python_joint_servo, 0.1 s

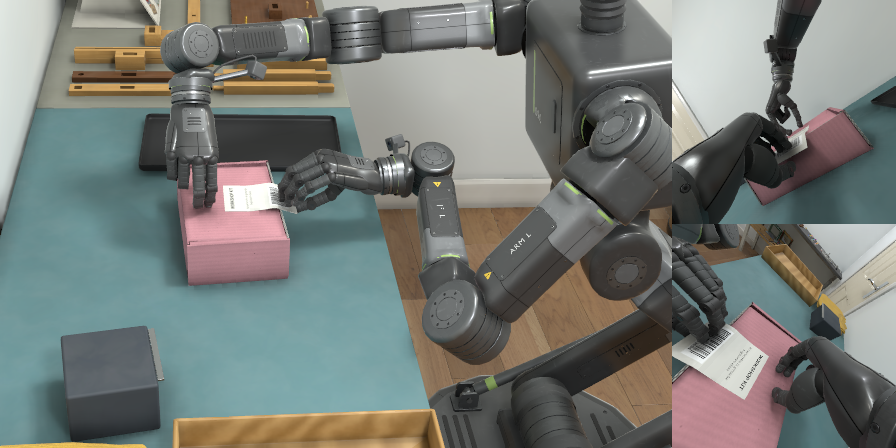R joints 90 5 -66 40 99 -80 -65, 628 6 868, 4 0 -100, -7 100 0, 22, tips 14 28 124, 24 64 125, 6 65 125, -10 40 66, -21 39 59. L joints 49 14 -80 117 -44 -98 75, 484 -7 848, 76 7 -64, -64 -7 -76, 21, tips 15 -30 124, 21 -64 126, 4 -68 127, -12 -63 122, -27 -66 109. Torso joints 194. Base. Camera 611 1386 1722, -12 -83 -55, -99 10 5
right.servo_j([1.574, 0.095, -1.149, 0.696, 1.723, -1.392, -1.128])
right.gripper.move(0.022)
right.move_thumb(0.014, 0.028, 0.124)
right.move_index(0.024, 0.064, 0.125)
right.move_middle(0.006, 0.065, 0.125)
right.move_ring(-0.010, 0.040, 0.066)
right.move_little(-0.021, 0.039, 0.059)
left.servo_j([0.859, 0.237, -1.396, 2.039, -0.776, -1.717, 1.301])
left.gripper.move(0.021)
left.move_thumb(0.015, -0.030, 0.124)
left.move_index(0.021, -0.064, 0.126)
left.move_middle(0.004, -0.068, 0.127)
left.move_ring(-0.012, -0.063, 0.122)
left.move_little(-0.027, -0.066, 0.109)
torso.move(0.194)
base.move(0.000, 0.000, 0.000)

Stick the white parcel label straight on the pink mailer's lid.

right.servo_j([1.571, 0.097, -1.150, 0.697, 1.721, -1.390, -1.129])
right.gripper.move(0.024)
right.move_thumb(0.017, 0.027, 0.125)
right.move_index(0.024, 0.066, 0.126)
right.move_middle(0.006, 0.066, 0.125)
left.servo_j([0.863, 0.251, -1.408, 2.051, -0.797, -1.702, 1.304])
left.gripper.move(0.014)
left.move_thumb(0.015, -0.029, 0.124)
left.move_index(0.021, -0.060, 0.125)
left.move_middle(0.005, -0.057, 0.124)
left.move_ring(-0.012, -0.065, 0.122)
left.move_little(-0.028, -0.067, 0.109)
torso.move(0.193)
